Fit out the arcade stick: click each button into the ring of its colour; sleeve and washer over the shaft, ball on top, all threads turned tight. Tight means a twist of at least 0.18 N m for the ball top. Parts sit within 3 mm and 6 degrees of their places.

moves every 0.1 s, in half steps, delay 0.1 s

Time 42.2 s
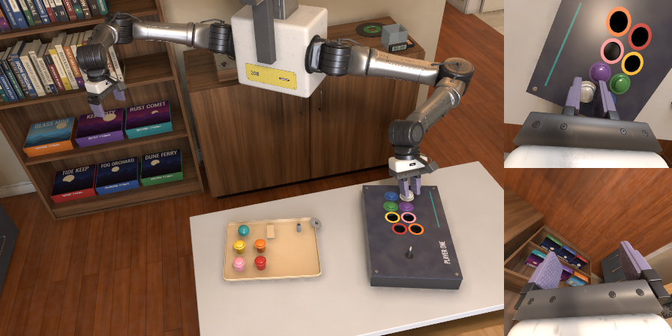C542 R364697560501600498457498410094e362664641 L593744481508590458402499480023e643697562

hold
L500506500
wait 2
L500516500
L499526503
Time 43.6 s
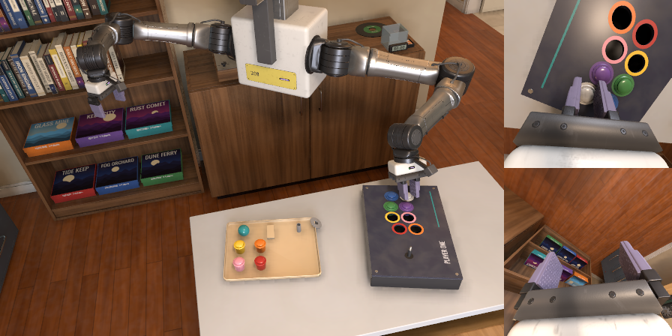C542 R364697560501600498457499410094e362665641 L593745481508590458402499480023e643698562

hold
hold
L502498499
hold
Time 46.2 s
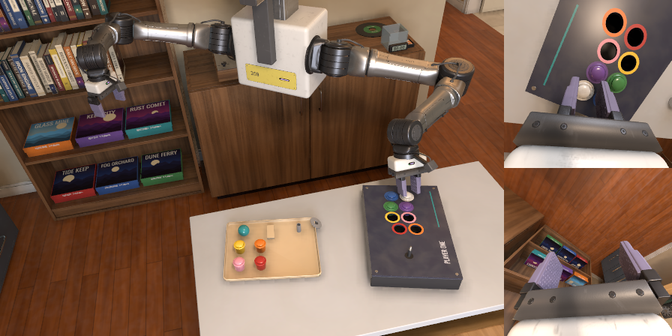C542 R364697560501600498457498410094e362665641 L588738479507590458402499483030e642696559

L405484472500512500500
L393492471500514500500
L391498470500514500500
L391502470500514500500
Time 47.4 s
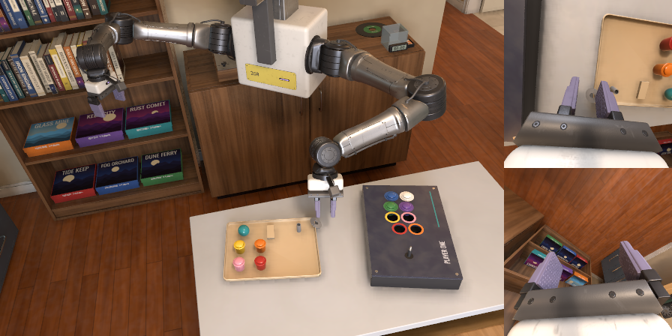C542 R364697560501600498457498410094e362665641 L524739462495590457401500510030e600681511

L391504470500514500500e400490454
L391506470500514500500e400490461
L391506470498514501500
L394510473498514501500
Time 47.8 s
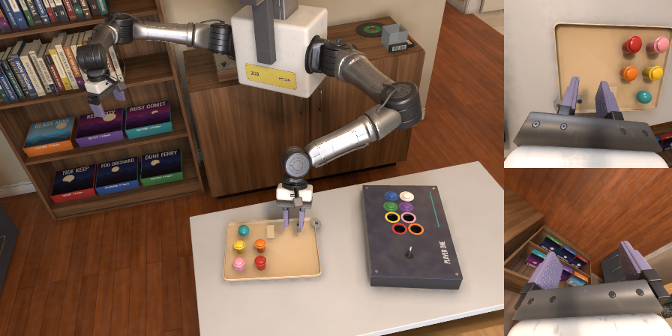C542 R364697560501600498457499410094e362665641 L499741455490590457402500521030e580679503

L395512475498514501500
L410516476500512500500
L435516482500508500500
L463514489500504500500
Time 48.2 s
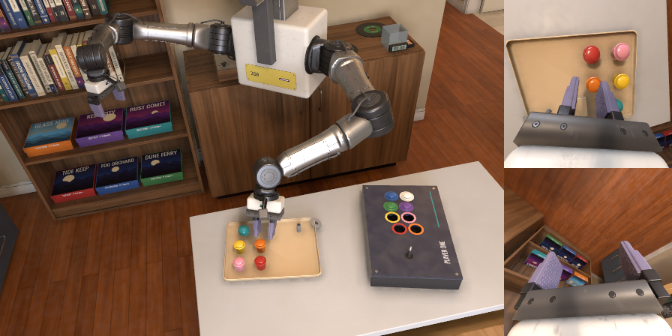C542 R364697560501600498457498410094e362665641 L483743451488590458404500528030e562682499

L487508496
hold
hold
hold
hold
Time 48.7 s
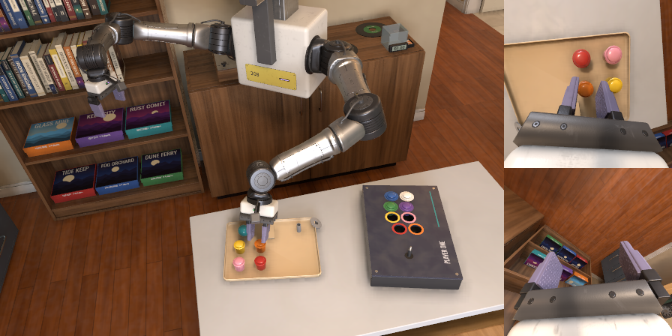C542 R364697560501600498457498410094e363665641 L481744450487590458404500529030e560682499

L500512500498502501500
L500524500
L500530500
L500526500
L499518498
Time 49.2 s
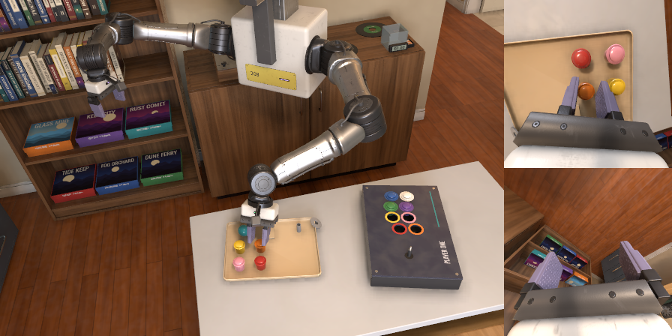C542 R364697560501600498457498410094e363665641 L481749450487590458404500530030e560685499

L500510500
hold
hold
L500500500500500500482
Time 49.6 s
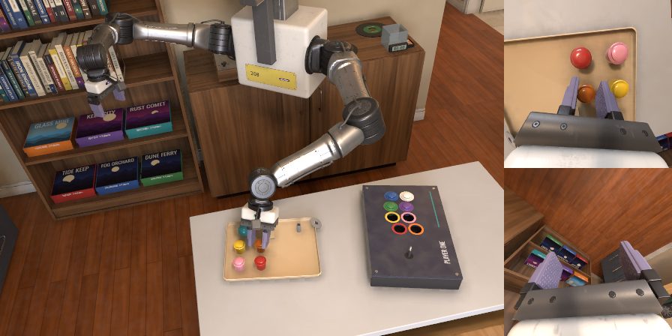C542 R364697560501600498457498410094e362665641 L481751450487590458404500530030e560686499

hold
hold
hold
hold
hold
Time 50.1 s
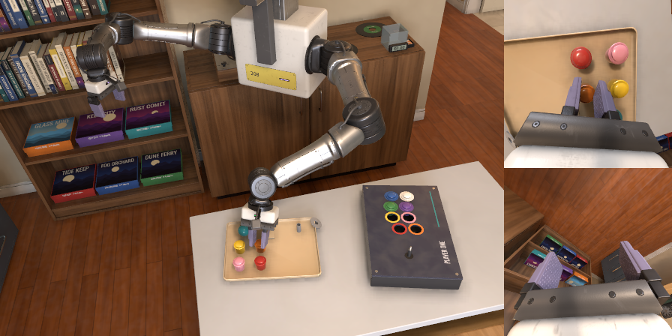C542 R364697560501600498457498410094e362665641 L481751450487590458404500530023e560686499

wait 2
L504480500500498500500
L513460500500496500500
L544446498500494500500e541462506
L578446499500490500500e568462510
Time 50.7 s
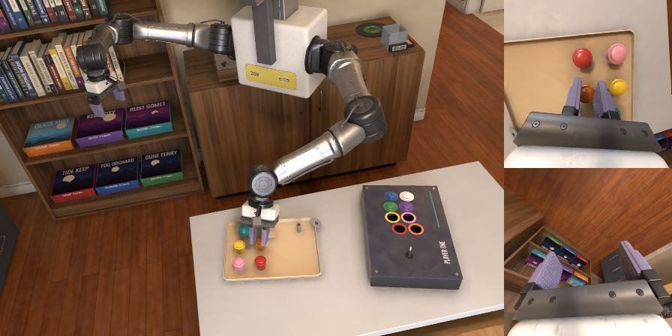C542 R364697560501600498457498410094e363665641 L484744450488589457404500527023e563682499

L605456499500488500500
L614468500502488499500
L618480498502488499500
L618484498500488500500
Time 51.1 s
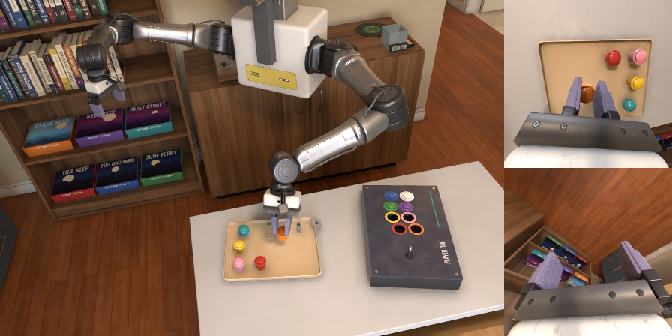C542 R364697560501600498457498410094e363665641 L504737450491590457402500520023e583678504

L621488499500488500500
L621488499500488500500
L621492499500488500500e586504546
L620492498500488500500
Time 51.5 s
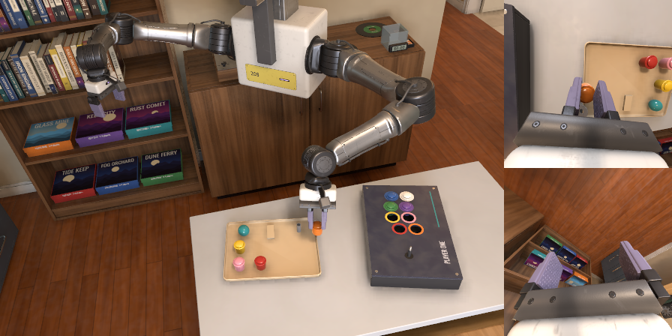C542 R364697560501600498457498410094e363665641 L532734450495589456401499511023e603680513

L620492498500488500500
L621492499499486498500
L621492499499486498500
L621492499500488500500
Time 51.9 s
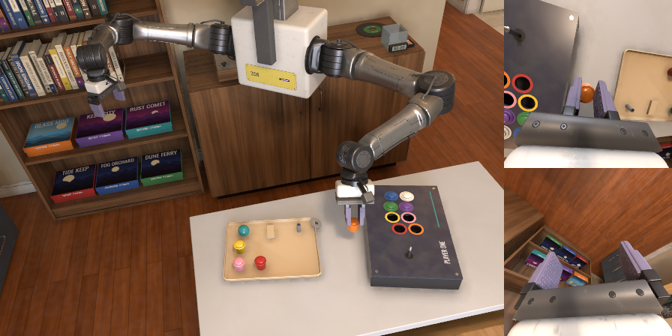C542 R364697560501600498457498410094e363665641 L553733450498589455400500503023e618683524

L623492498500488500500
L621496499500488500500
L614502498500488500500
L603510499500490500500
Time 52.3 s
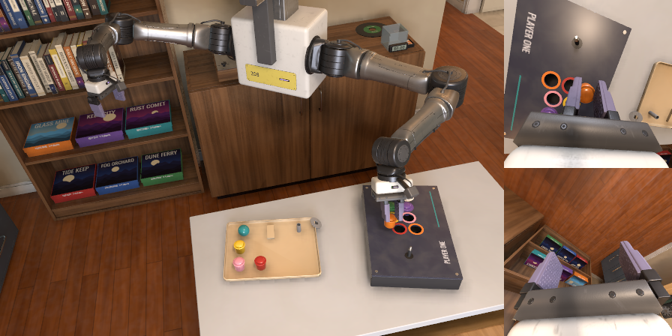C542 R364697560501600498457498410094e363665641 L578732450502589455400499494023e629688535

L572518500500492500500
L538522499
L511516499
L502506499499498498500
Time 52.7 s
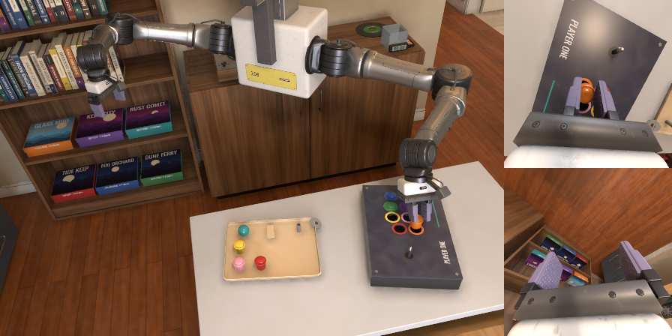C542 R364697560501600498457498410094e363665641 L591735449504589455401499490023e632689540

hold
L500500500500500500500
hold
hold
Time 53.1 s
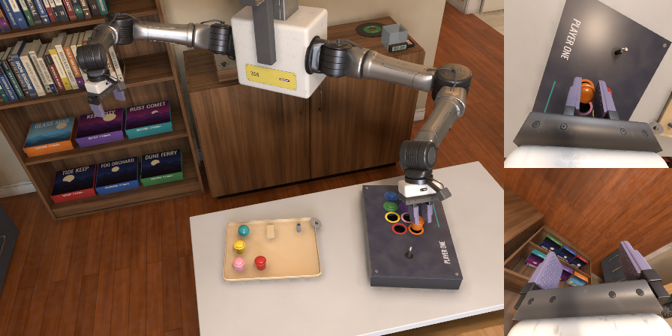C542 R364697560501600498457498410094e363665641 L591736449504589455401500489023e632689539

L500506500
L500514500
L500522500
L500524500
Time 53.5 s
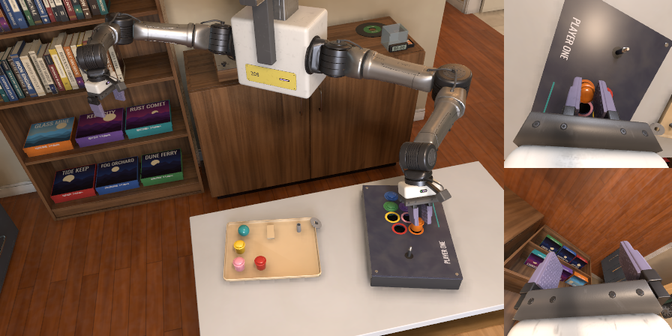C542 R364697560501600498457498410094e363665641 L591738449504589455401499489023e632689539

L500528500
L500528500
L500524500
L500516500
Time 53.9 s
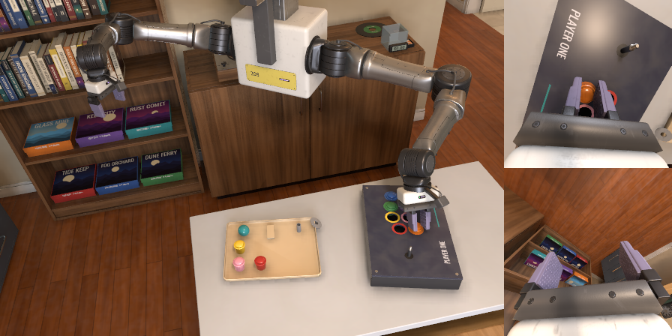C542 R364697560501600498457498410094e363665641 L591744449504589455401500489023e631690539

L500508500
hold
hold
L499514503
L499524503
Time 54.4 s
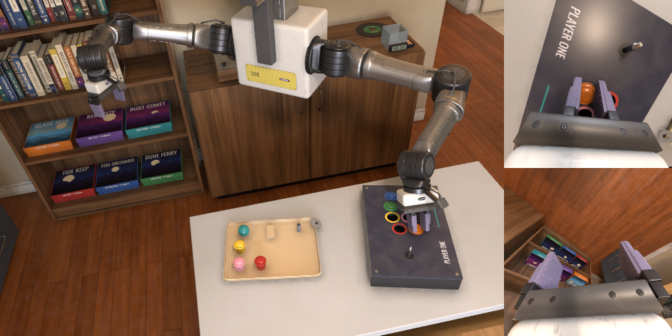C542 R364697560501600498457498410094e363665641 L591744449504589455401500489023e631690539

L497532504
L498538505
L498538505
L497532504
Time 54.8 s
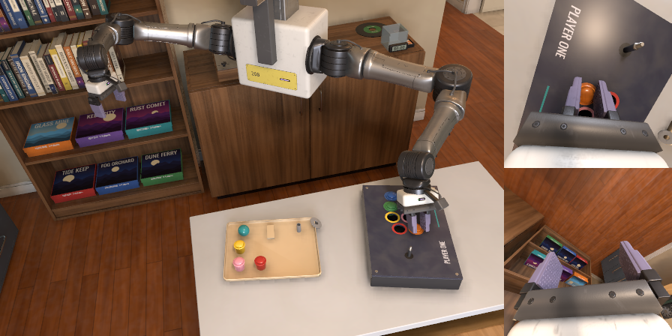C542 R365697559501600498457498410094e362665641 L591745449504589455401499489023e631690539

L499514503
L498498501
L498494501
L497492499
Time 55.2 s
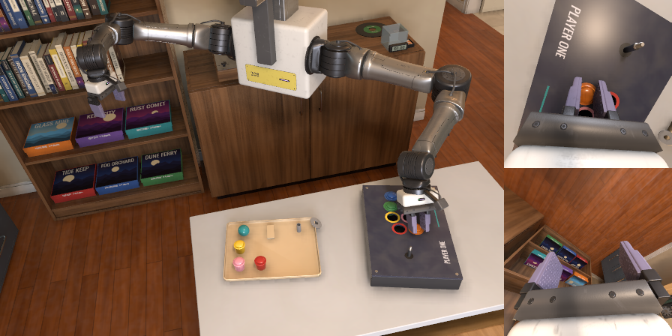C542 R364697560501600498457498410094e362665641 L591745449505589455401500489023e631690539

hold
hold
L500500500
hold
hold
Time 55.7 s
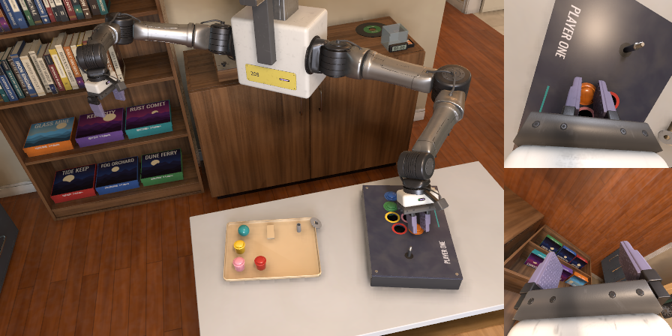C542 R364697560501600498457498410094e363665641 L591745449504589455401500489023e631690539

hold
L500500500500500500510
L500500500500500500507
hold
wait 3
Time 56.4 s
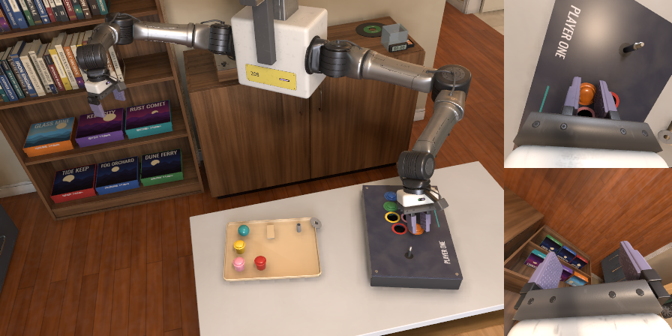C542 R364697560501600498457498410094e363665641 L591745449504589455401500489030e631690539

L500498500
L497484499
L493468499
L469464496500504500500
